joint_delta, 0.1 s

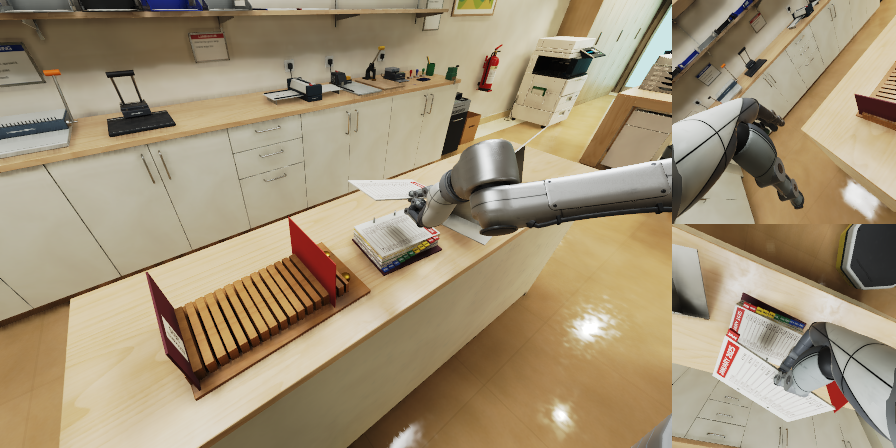R joints 86 91 -99 133 50 -44 -101, 641 -334 224, 96 12 -25, -26 10 -96, 0, tips 17 44 134, 18 57 136, 7 49 68, -11 47 60. L joints 0 84 45 129 91 -99 35, 429 499 378, 0 0 -100, -100 -1 0, 104, tips 9 10 133, 25 -112 135, 6 -113 135, -11 -113 131. Torso joints 735. Base. Head -14 38. Camera 137 -21 587, 76 -19 -62, -24 -97 0

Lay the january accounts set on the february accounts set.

R332514506450199615561500t507543475i509457472m500499500r500499500 L500501499500499501500500 B500500500
